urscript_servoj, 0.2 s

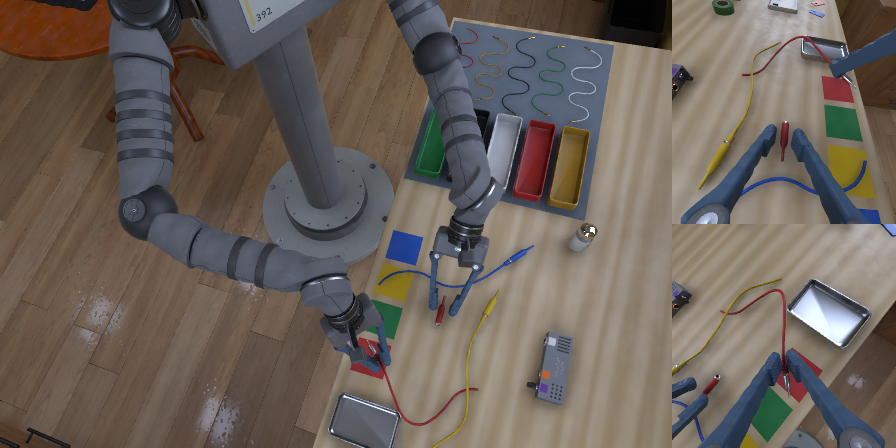R joints 64 39 -73 77 72 -72 -110, 724 -274 55, 49 2 -87, -12 -99 -9, 8. L joints 49 -2 -39 54 66 -65 167, 717 -97 33, 38 -58 -72, -84 -55 0, 24. Camera 867 -335 1057, -39 15 -91, 60 79 -12
servoj([1.1158, 0.6821, -1.2822, 1.3426, 1.2644, -1.2502, -1.9258]) # right
rq_move(240) # right
servoj([0.8494, -0.0268, -0.6887, 0.9354, 1.1480, -1.1336, 2.9178]) # left
rq_move(205) # left

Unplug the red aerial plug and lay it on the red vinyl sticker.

servoj([1.1207, 0.6323, -1.3085, 1.2450, 1.2865, -1.2618, -2.0591]) # right
rq_move(255) # right
servoj([0.8968, 0.0526, -0.6937, 0.9797, 1.2564, -1.3154, 2.9572]) # left
rq_move(193) # left
